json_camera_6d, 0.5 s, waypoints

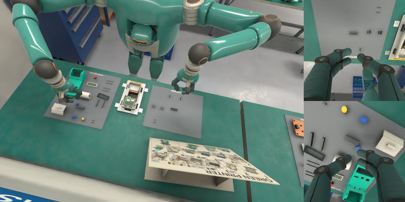R -403 -14 755, -4 44 90, -96 23 -15, 12, tips 0 -15 145, 12 14 147, -12 14 147. L 142 -55 709, -8 45 89, -98 -22 2, 12, tips 0 15 146, 12 -14 147, -12 -14 147. Base. Camera 761, 8 -46 -89
{"right": {"position": [-0.403, -0.014, 0.755], "rotation": [0.269, 0.869, -0.415, -0.962, 0.225, -0.153], "gripper": 0.012, "thumb": [0.000, -0.015, 0.145], "index": [0.012, 0.014, 0.147], "middle": [-0.012, 0.014, 0.147]}, "left": {"position": [0.142, -0.055, 0.709], "rotation": [-0.204, 0.865, -0.459, -0.976, -0.218, 0.022], "gripper": 0.012, "thumb": [0.000, 0.015, 0.146], "index": [0.012, -0.014, 0.147], "middle": [-0.012, -0.014, 0.147]}, "base": [0.000, 0.000, 0.000]}

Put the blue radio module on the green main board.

{"right": {"position": [-0.419, -0.003, 0.777], "rotation": [0.400, 0.832, -0.385, -0.915, 0.343, -0.210], "gripper": 0.012, "thumb": [0.000, -0.015, 0.146], "index": [0.012, 0.013, 0.147], "middle": [-0.012, 0.013, 0.147]}, "left": {"position": [0.141, -0.055, 0.708], "rotation": [-0.202, 0.864, -0.461, -0.976, -0.215, 0.026], "gripper": 0.011, "thumb": [0.000, 0.015, 0.145], "index": [0.012, -0.014, 0.147], "middle": [-0.012, -0.014, 0.147]}, "base": [0.000, 0.000, 0.000]}
